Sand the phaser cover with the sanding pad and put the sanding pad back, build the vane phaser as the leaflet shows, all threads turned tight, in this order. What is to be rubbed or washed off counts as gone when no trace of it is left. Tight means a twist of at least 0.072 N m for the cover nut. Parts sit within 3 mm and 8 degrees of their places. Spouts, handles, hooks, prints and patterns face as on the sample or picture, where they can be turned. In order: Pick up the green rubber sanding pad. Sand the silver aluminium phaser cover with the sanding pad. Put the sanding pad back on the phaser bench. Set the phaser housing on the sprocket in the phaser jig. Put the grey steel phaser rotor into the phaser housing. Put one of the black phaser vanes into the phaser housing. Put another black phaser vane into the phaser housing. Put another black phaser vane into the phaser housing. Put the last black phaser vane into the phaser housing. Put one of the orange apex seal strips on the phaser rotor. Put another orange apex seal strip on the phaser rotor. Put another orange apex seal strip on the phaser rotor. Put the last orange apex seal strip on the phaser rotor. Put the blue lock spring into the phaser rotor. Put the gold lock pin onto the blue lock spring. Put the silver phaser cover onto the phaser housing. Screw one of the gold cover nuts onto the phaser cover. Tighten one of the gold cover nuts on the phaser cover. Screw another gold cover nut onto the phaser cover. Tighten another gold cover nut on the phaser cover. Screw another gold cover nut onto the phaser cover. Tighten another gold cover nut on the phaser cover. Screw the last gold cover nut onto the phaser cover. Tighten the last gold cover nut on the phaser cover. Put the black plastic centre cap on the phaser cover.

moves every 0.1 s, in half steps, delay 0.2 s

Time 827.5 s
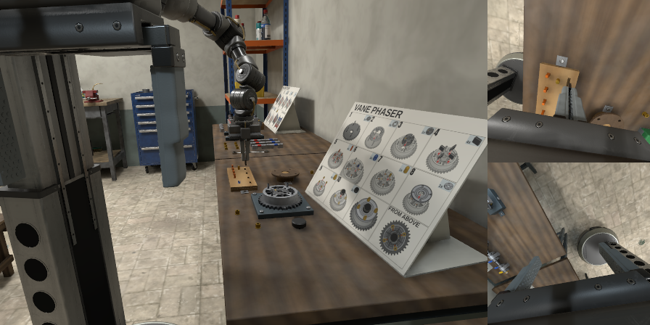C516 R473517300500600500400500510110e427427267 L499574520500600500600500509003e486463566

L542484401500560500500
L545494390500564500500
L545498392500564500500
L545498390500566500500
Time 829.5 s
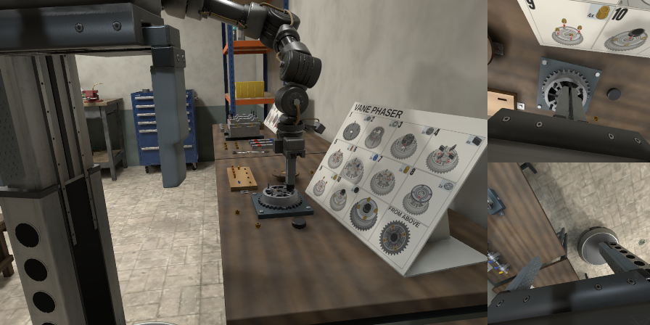C516 R473517300500600500400500510110e427428267 L528572447500600500511500401003e527469498

L501502502
L501504502
L501508502
L500510500
L500510500
L500510500
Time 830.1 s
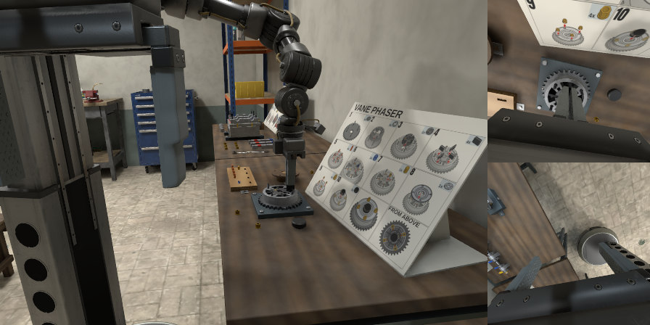C516 R473517300500600500400500510110e427428267 L529573447500600500511500401003e527470498

L498510501
L498512501
L500512500
L500508500498500501510
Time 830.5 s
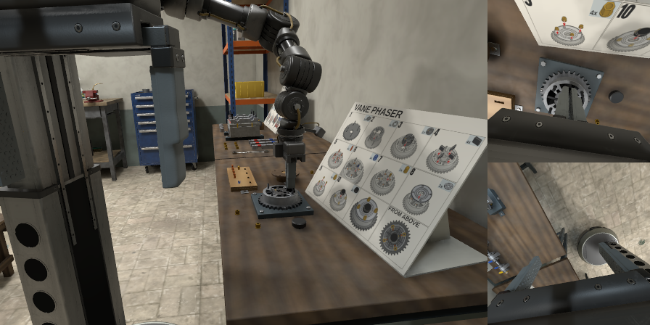C516 R473517300500600500400500510110e427428267 L529575447500600500511500401003e526471497

L500502500498500501509
L500500500
hold
hold
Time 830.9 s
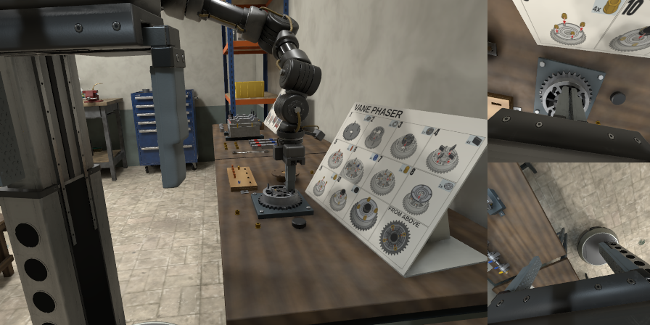C516 R473517300500600500400500510110e427428267 L528577447500600500511500401003e526472497

hold
hold
hold
L500490500
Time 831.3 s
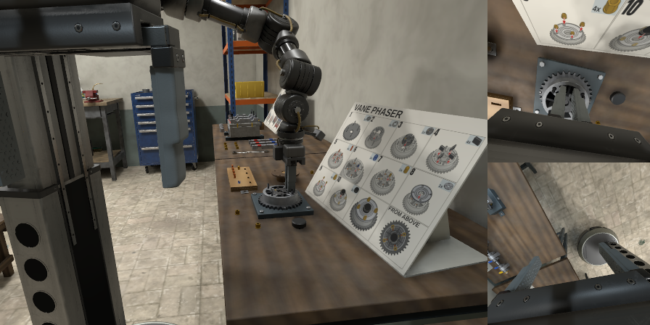C516 R473517300500600500400500510110e427428267 L528577447500600500511500401012e526472497

L501478502
L498466505500504500500
L489460512502510499506
L474468530502526499500
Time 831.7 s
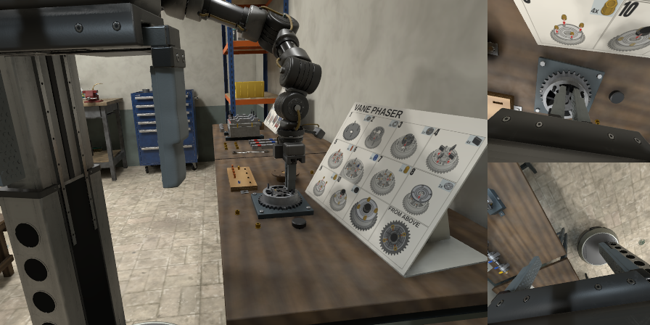C516 R473517300500600500400500510110e427428267 L529575447500600499511500401012e526471498

L462480549500544500500
L446494569500560500500
L438498578500570500500
L433500582500574500500
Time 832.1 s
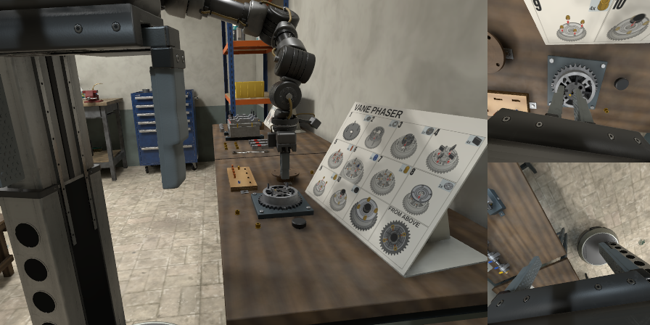C516 R473517300500600500400500510110e427428267 L524569452500600500493500400018e527466504

L435500581501574502500e481488568
L435500581501574502500e478488567
L434500580500574500500e466502579
L431500583500576500500e453514590
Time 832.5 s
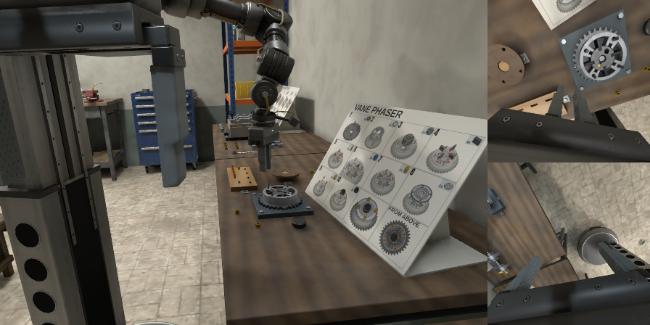C516 R473517300500600500400500510110e427427267 L511568469500600500446500416018e523464518

L433502582500574500500e448512588
L439506576501568502500e442514585
L446512569501562502500e436518579
L460524550500546500500e444524557
